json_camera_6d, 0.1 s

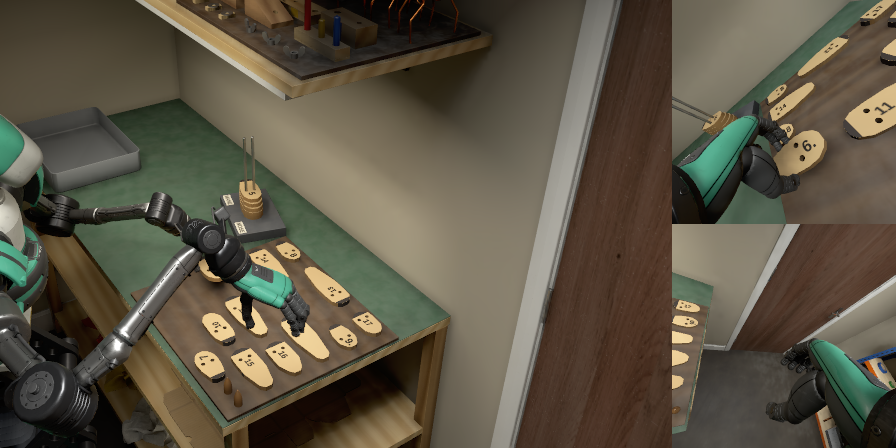R -111 171 1354, -2 83 56, 100 -1 6, 61, tips 15 9 124, 21 85 126, 4 85 125, -12 86 122, -28 88 109. L -322 99 1960, -1 82 57, -82 32 -48, 43, tips 15 -15 124, 24 -74 125, 6 -70 125, -9 -40 61, -21 -39 55. Base. Camera 1248, 3 -83 -56
{"right": {"position": [-0.111, 0.171, 1.354], "rotation": [-0.053, -0.562, 0.826, 0.998, -0.011, 0.057], "gripper": 0.061, "thumb": [0.015, 0.009, 0.124], "index": [0.021, 0.085, 0.126], "middle": [0.004, 0.085, 0.125], "ring": [-0.012, 0.086, 0.122], "little": [-0.028, 0.088, 0.109]}, "left": {"position": [-0.322, 0.099, 1.960], "rotation": [0.579, 0.470, -0.666, -0.815, 0.325, -0.479], "gripper": 0.043, "thumb": [0.015, -0.015, 0.124], "index": [0.024, -0.074, 0.125], "middle": [0.006, -0.070, 0.125], "ring": [-0.009, -0.040, 0.061], "little": [-0.021, -0.039, 0.055]}, "base": [0.000, 0.000, 0.000]}

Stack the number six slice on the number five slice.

{"right": {"position": [-0.111, 0.171, 1.354], "rotation": [-0.054, -0.561, 0.826, 0.998, -0.011, 0.057], "gripper": 0.062, "thumb": [0.015, 0.008, 0.124], "index": [0.021, 0.085, 0.126], "middle": [0.004, 0.085, 0.125], "ring": [-0.012, 0.086, 0.122], "little": [-0.028, 0.088, 0.109]}, "left": {"position": [-0.322, 0.097, 1.958], "rotation": [0.578, 0.471, -0.666, -0.816, 0.322, -0.480], "gripper": 0.028, "thumb": [0.016, -0.033, 0.121], "index": [0.023, -0.065, 0.123], "middle": [0.006, -0.061, 0.123], "ring": [-0.009, -0.040, 0.059], "little": [-0.021, -0.039, 0.053]}, "base": [0.000, 0.000, 0.000]}
